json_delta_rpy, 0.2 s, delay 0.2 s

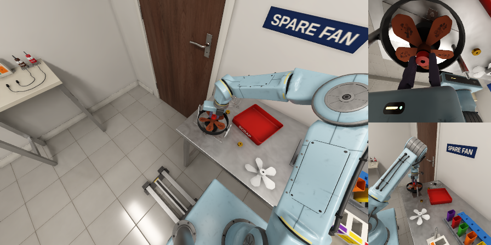R 414 385 107, 0 0 -100, 52 -85 0, 26. Camera -7 233 660, 42 38 -83, 67 -74 0

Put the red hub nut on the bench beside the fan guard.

{"arm": {"position": {"x": -6.4, "y": -0.9, "z": 0.7}, "rotation": {"roll": -0.4, "pitch": -0.4, "yaw": -22.3}, "grip": 0.55}}
